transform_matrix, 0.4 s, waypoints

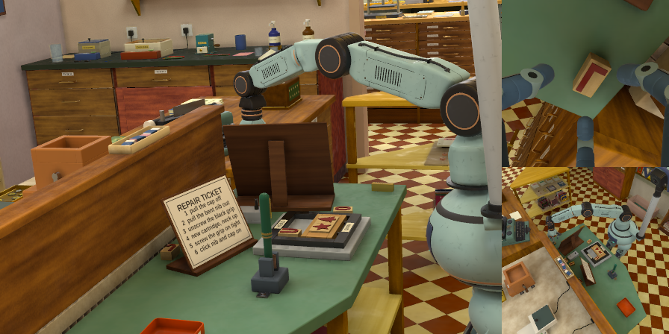R 625 -301 61, 4 0 -100, 100 4 4, 65, tips 0 -41 146, 35 20 146, -35 20 146. Base. Camera -141 1678 650, 35 -90 -26, -94 -34 -8
matrix: -0.044 0.998 0.038 0.625 0.999 0.044 -0.002 -0.301 -0.003 0.038 -0.999 0.061; gripper: 0.065; thumb: 0.000 -0.041 0.146; index: 0.035 0.020 0.146; middle: -0.035 0.020 0.146
base: 0.000 0.000 0.000

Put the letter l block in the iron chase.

matrix: -0.061 0.998 0.031 0.628 0.998 0.061 0.004 -0.303 0.002 0.031 -1.000 0.054; index: 0.036 0.021 0.146; middle: -0.036 0.020 0.146
